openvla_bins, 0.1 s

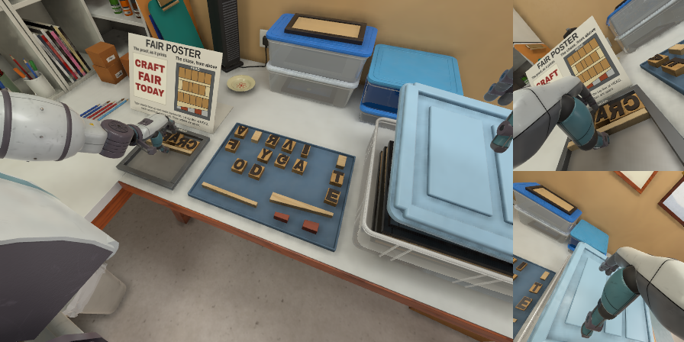R 421 -95 406, 0 60 80, 50 -69 52, 119, tips 21 -14 152, 30 130 154, 6 130 155. L -329 -119 893, 8 33 94, -24 92 -30, 37, tips 22 -18 153, 21 -97 155, 8 -54 92. Camera 1466, 0 -60 -80

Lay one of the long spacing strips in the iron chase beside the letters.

128 128 128 128 128 128 255 128 128 128 128 128 128 128 128 128 130 124 131 126 128 128 82 128 128 128 128 128 128 128 128 128
